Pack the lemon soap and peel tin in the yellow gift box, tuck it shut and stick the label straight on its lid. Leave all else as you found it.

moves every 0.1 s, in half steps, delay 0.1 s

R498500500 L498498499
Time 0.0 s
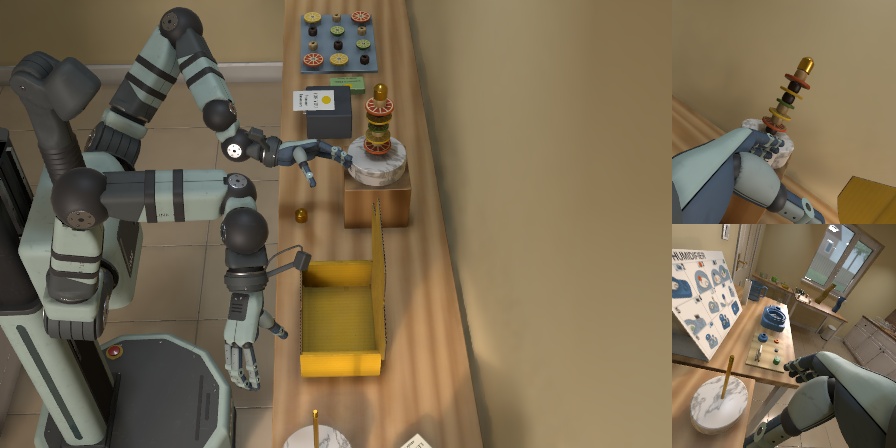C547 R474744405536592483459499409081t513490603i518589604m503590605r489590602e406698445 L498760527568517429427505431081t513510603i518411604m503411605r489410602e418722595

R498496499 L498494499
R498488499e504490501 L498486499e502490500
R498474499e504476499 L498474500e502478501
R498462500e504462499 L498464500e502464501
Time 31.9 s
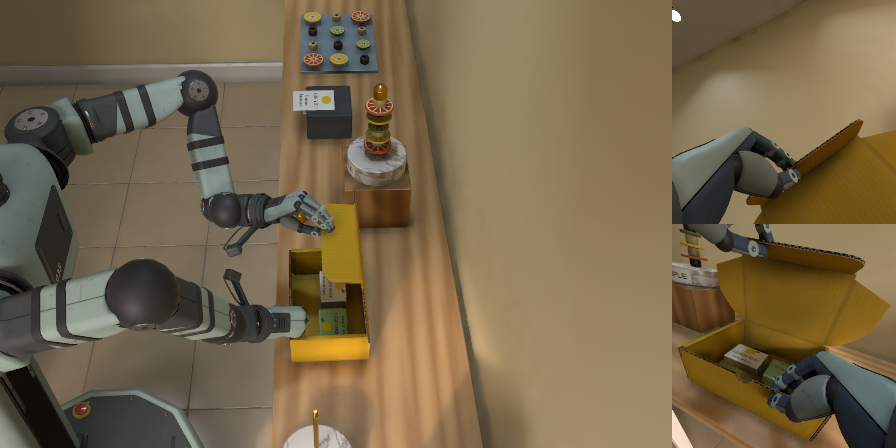C547 R480787455501581559600499500000t513533604i519543604m505544605r492536548e438690394 L496749476586536465461592499002t514466603i517452606m507452607r492464547e431727544

L498536500t500502500i499497500m500500498e491548504
L502538500t500505500i501495500m499497498r500501503e489548505
L506536499t500503499i501498499m499500496e490540502
L508534500t500507499i501497499m498499496r500501504e493534498
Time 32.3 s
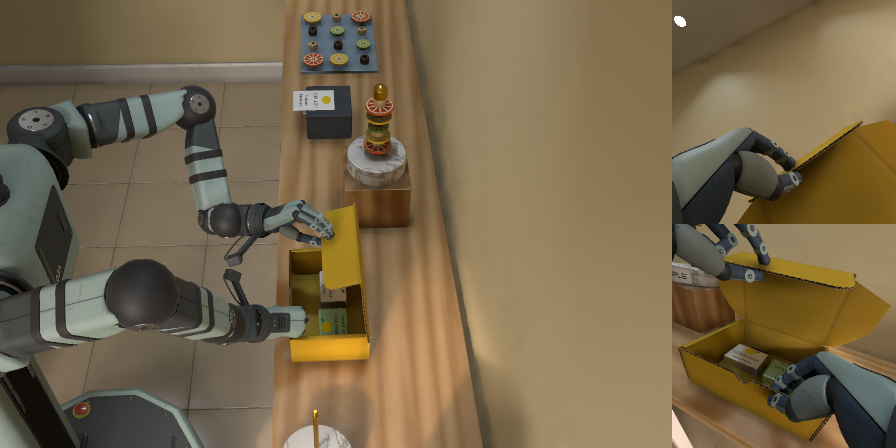C547 R480787455501581559600499500000t513533604i519543604m505544605r492536548e438690394 L496755476587534465463593499011t513470604i517448606m508446607r492464547e428737545

L506524500t500508500i501495499m497499496r500501505e495524497
Li502495500m497501497
L500504498t499503501m497502498r500501504
Lm498504499
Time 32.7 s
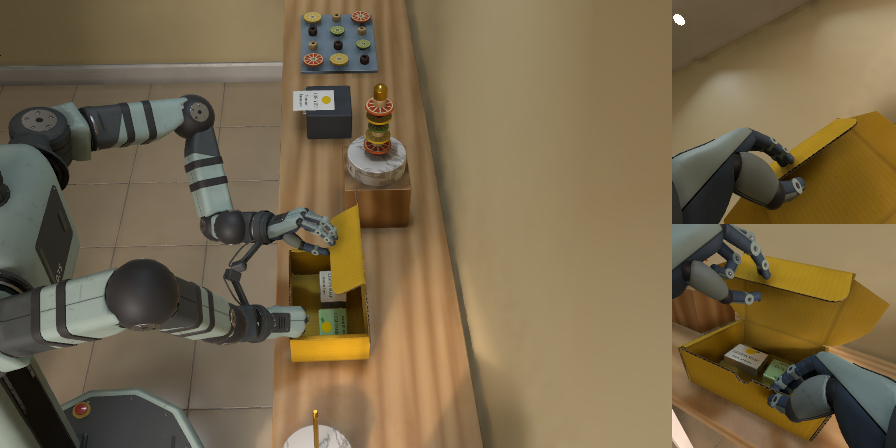C547 R480787455501581558600499500000t513533604i519543604m505544605r492536548e438690394 L497759476587534465463593499023t513478604i518444605m506440604r492466553e427741545

Lt500502501i501498500m499503500
L495496497
L489484497i500498500e492504510
L489470497500500502500t500503500i500497500m500501501e486504520
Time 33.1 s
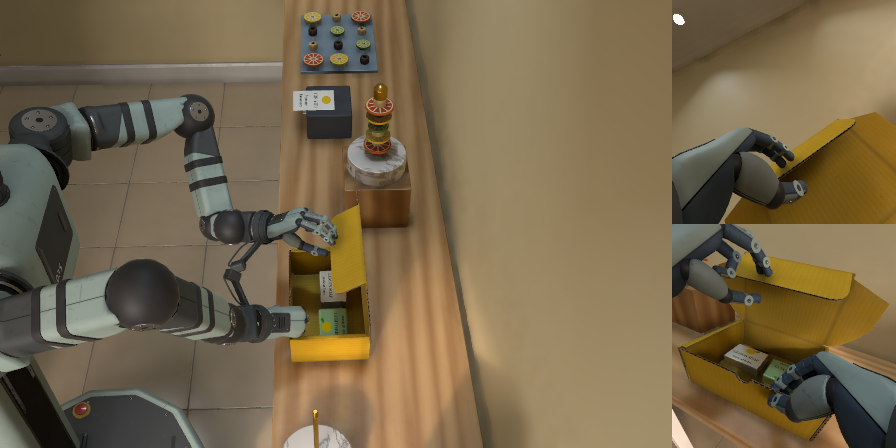C547 R480787455501581558600499500000t513533604i519543604m505544605r492536548e438690394 L496759476587535465463593499027t513480605i520442605m504440604r492467555e427741545

L491460496t500501500i500499500m500502501e485500522
L487452505501500504500t500503500i500497500m500499501e484482529
L479444522500500508500e478460543
L477448547496502516500m501498500e460442564
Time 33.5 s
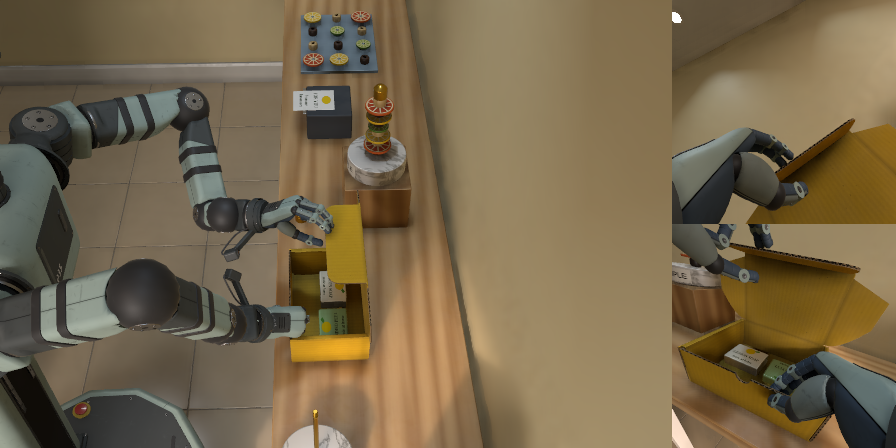C547 R480787455501581559600499500000t513533604i519543604m505543605r492536548e438690394 L494751477586537465460592499030t513482605i520439605m504439605r492467555e424740550

L483460572490504525500e430424583
L492474593486504534500e403418590
L502488607482504542500e387426586
L512502604477506547500e394448564
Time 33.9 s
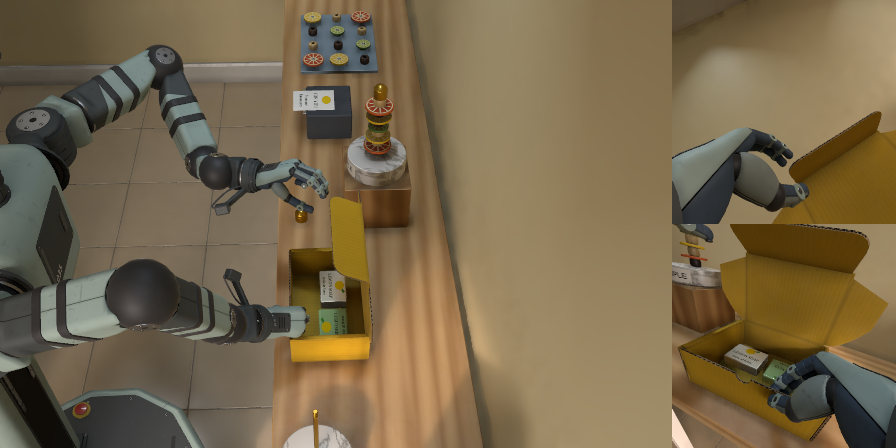C547 R480787455501581558600499500000t513533604i519543604m505544605r492536548e438690394 L491743493577550460443582493033t513484605i520438605m505438605r492467555e411726566

L523510593474506554500
L533518574473506558500
L545524557474504560500
L550530545472504561500
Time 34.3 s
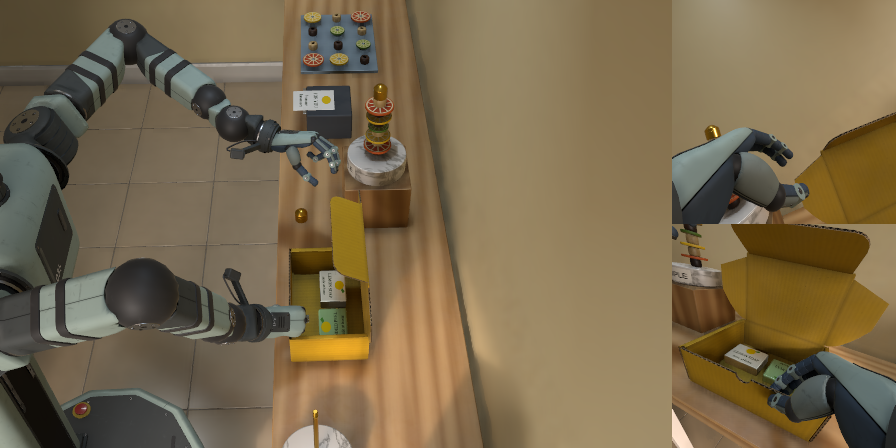C547 R480787456501581558600499500000t513533604i519543604m505543605r492536548e438690394 L496747511553566446417553483033t513484605i520438605m505438605r492467555e394717575

L550530537472504561500
L548528525476504553500t500497500i500501500m500501500
L542526504483504539500t500492499i500503500m500503500r500500499
Rt504526487i498490496r500500499 L534524489488502526500t500497500r500500501
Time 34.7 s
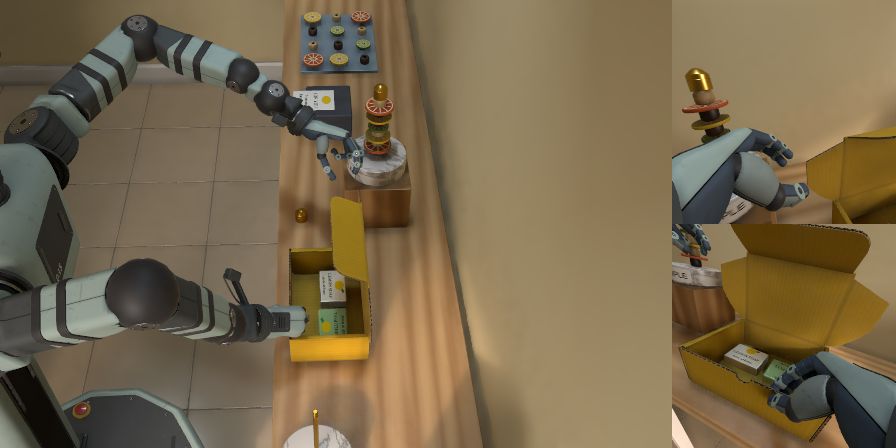C547 R480787456501581558600499500000t513533604i519543604m505543604r492536548e438690394 L506753518524569432403513479032t513482605i520438605m505438605r492467555e402711570

L527518483492502518500t500494499i500503499m500503499r500499500
L519510485495500512500t501489497i500506498m500506498r500499498
Lt500501500i500501500m500501500r500500501
Lr500500501
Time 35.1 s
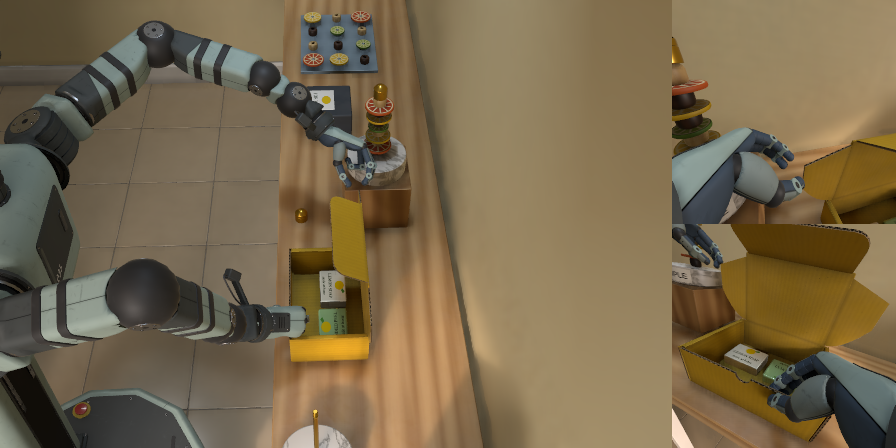C547 R480787456501581558600499500000t513533604i520543605m505543605r492536547e438690394 L511756515515567427402500480017t513473603i520444604m505443604r492466554e411711564

hold
hold
L499506488t500499500
Rt504524488i497491495 L501514479t500494499i500502500m500503500r500500499
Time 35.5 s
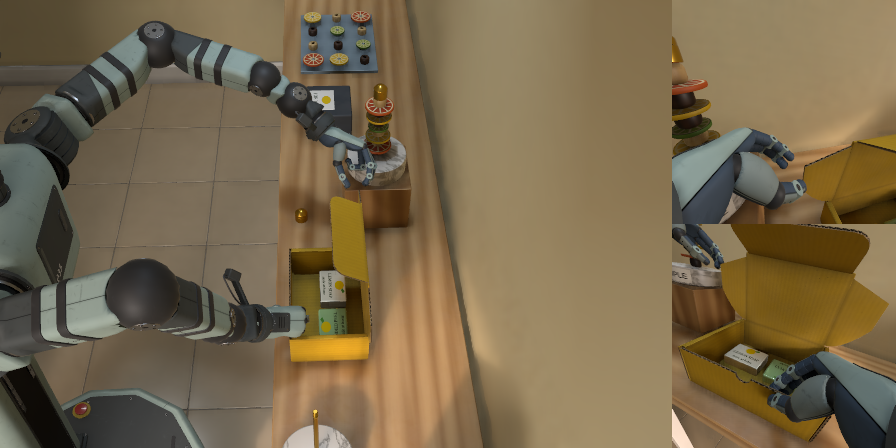C547 R480787456501581558600499500000t513533604i520543605m505544605r492536547e438690394 L511756515515567427402500480025t513479604i520442605m505442605r492466556e412711564

L501522471501500498500t500498500r500501500
L500522469t500495499i500503499m500503499r500500499
L502518475t500502501i500501500m500501500r500500501
L501512481500498500500t500498500i500503500m500503500
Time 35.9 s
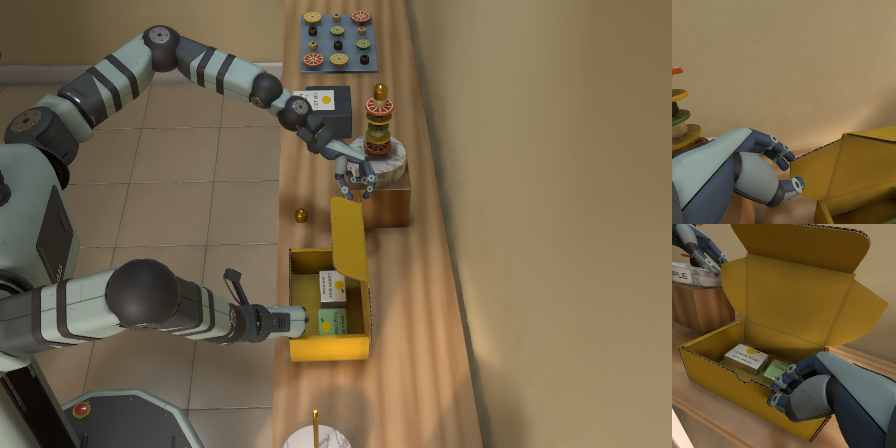C547 R480787456501581558600499500000t513533604i519543604m505544605r492536547e438690394 L512760510516567428402501480018t513475604i520444605m505445605r492466555e414712562

L500506490t500498501i500503501m500503501
Lt500496500i500504500m500504500
L498498499t500496500i500505500m500505500
Rt503523488i498491496m499488493 L497500497t500495500i500505500m500505500r500500499
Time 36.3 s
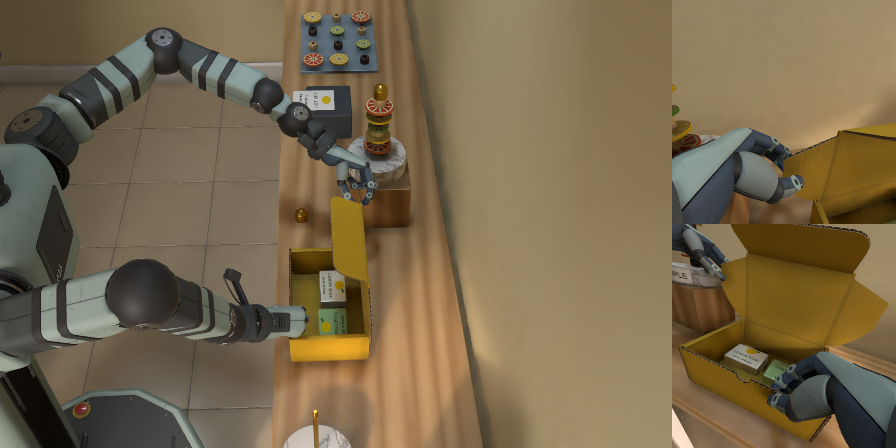C547 R480787456501581558600499500000t513533604i519543604m505544605r492536547e438690394 L512762508516567428402501479012t513473604i520448605m505448605r492466556e415713561

Li500505500m500505500
L497500497500498500500t500496500i500505500m500505500
L491498496500490500500t500496500i500505500m500505500
L482498494500476500500t500496500i500505500m500501500e488504511
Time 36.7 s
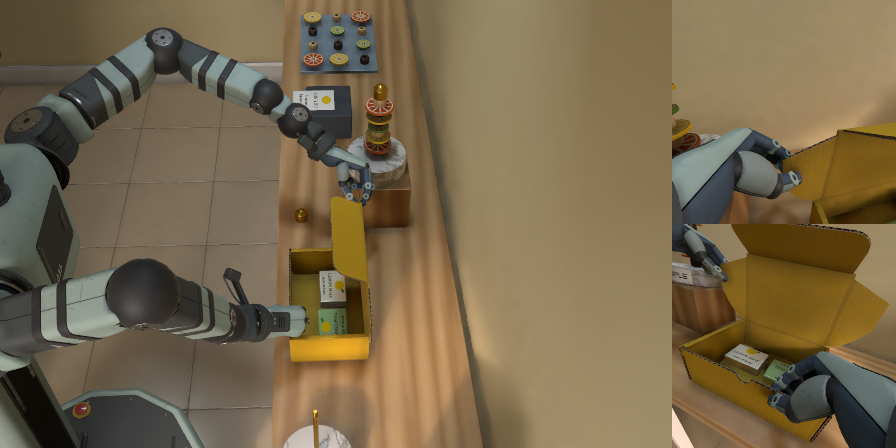C547 R480787456501581559600499500000t513533604i519543604m504544605r492536547e438690394 L512762508517567428403501478002t513469605i520454606m505454606r492466555e415713561

L471500491500458500500t500495498i499502499m500503498
L462502487502446500500t502486494i498506497m499508495r500500498
L456504480502442500500t503478489i497510494m499513492
L454504472500442500500t504478489m499514492r500500497
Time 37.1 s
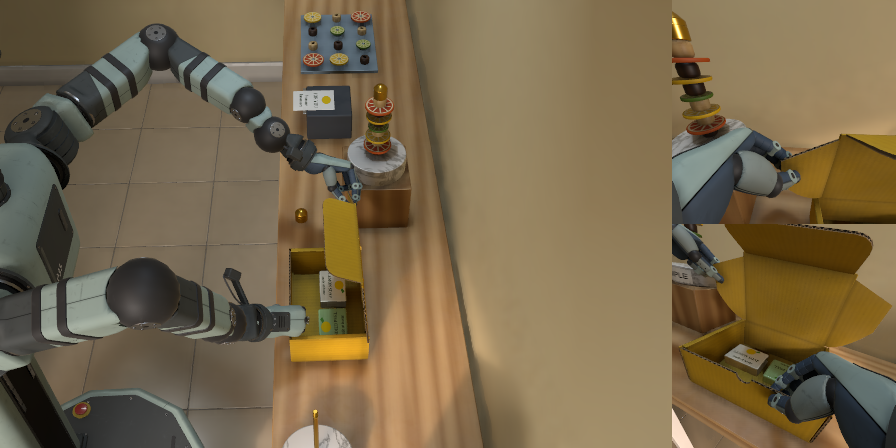C547 R480787456501581558600499500000t513533604i519543604m503544604r492536547e438690394 L507763507539568437414501448000t512466604i519456605m505453606r492466554e412713564

L456506466500446500500i498510495
L461506460500448498500r500500498
L468508456497452497500i499511495r500500498
L474508453497456495500i499512495r500500498
